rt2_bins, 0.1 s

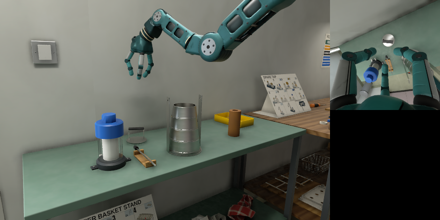R 674 -165 305, 22 -7 -97, -97 -9 -21, 48, tips 0 -32 153, 28 16 152, -28 16 152. Base. Camera 162 677 363, 41 -89 -22, -91 -42 0

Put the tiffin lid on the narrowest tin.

0 131 128 121 131 138 125 172 128 128 128 128 128 128 128 128 128 128 128 128
